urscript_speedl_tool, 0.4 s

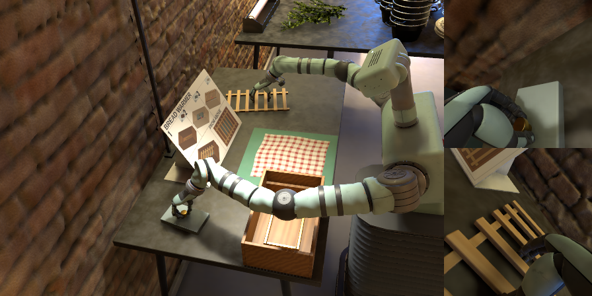R 85 1071 1636, 0 100 0, -100 0 7, 56, tips 13 5 104, 18 73 105, 4 74 105. L -232 1053 938, 0 100 0, 95 0 31, 15, tips 13 -25 105, 18 -53 105, 4 -51 106. Base. Camera 1868, -6 64 77, 100 9 0

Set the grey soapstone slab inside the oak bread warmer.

speedl(in_tool([0.000, 0.000, 0.000, 0.00, 0.00, 0.00]), a=5) # right
rq_move(128) # right
set_thumb([0.003, 0.020, -0.005]) # right
set_index([0.000, -0.013, -0.003]) # right
set_middle([0.000, -0.012, -0.002]) # right
speedl(in_tool([0.000, 0.000, 0.000, 0.00, 0.00, 0.00]), a=5) # left
rq_move(255) # left
set_thumb([0.003, -0.025, -0.012]) # left
set_index([0.000, 0.011, -0.005]) # left
set_middle([0.000, 0.009, -0.005]) # left
set_base([0.000, 0.000, 0.000])
